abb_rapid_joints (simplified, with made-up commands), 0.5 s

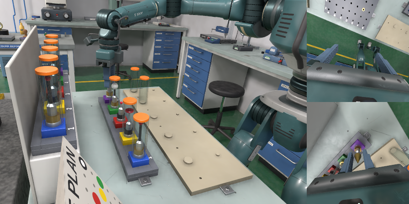R joints 89 51 -102 71 -86 79 -119, 543 -381 943, 0 0 -100, -67 -74 0, 28. L joints -26 130 41 117 126 -82 47, 370 250 1159, 0 0 -100, 0 -100 0, 110. Torso joints 441. Base. Camera 794 304 1213, -49 -76 -42, -86 51 8
T_ROB_R: MoveAbsJ [89.3,51.3,-101.6,70.7,-86.2,78.6,-118.9], v10, fine, tool0;
T_ROB_R: g_MoveTo 28.4;
T_ROB_L: MoveAbsJ [-25.7,130.1,41.3,116.6,125.6,-81.7,47.0], v10, fine, tool0;
T_ROB_L: g_MoveTo 110.0;
Set_torso [441.4];
Set_base [0.0,0.0,0.0];

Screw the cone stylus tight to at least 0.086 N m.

T_ROB_R: MoveAbsJ [88.2,51.4,-99.6,70.7,-87.4,79.5,-163.1], v20, fine, tool0;
T_ROB_R: g_MoveTo 16.3;
